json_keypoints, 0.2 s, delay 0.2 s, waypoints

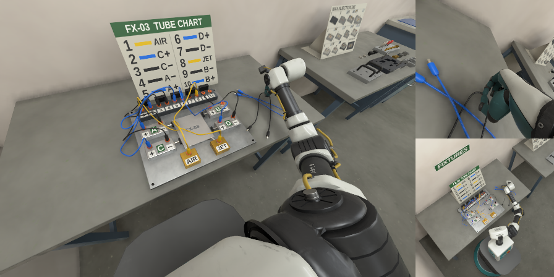R 528 -620 17, 0 1 -100, 77 -63 0, 0, tips 18 37 106, 20 49 107, 6 43 70, -9 40 61, -21 40 56. Base. Head -27 48. Camera 142 -41 487, 46 -30 -84, -45 -89 7
{"arm": {"points": [527.7, -620.5, 136.8, 519.8, -613.6, 16.8, 535.3, -626.3, 16.7], "thumb": [18.0, 36.7, 105.9], "index": [19.8, 48.6, 106.8], "middle": [6.5, 43.4, 69.7], "ring": [-9.5, 40.4, 61.4], "little": [-20.7, 39.6, 55.6]}, "base": [0.0, 0.0, 0.000], "head": [-0.469, 0.838]}

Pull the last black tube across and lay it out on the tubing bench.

{"arm": {"points": [527.6, -620.8, 143.9, 519.6, -613.9, 23.9, 535.0, -626.6, 23.8], "thumb": [21.1, 58.2, 91.3], "index": [24.7, 29.2, 90.4], "middle": [6.5, 43.5, 65.0], "ring": [-9.9, 40.8, 57.3], "little": [-21.0, 40.4, 52.3]}, "base": [0.4, 0.3, -0.001], "head": [-0.465, 0.838]}
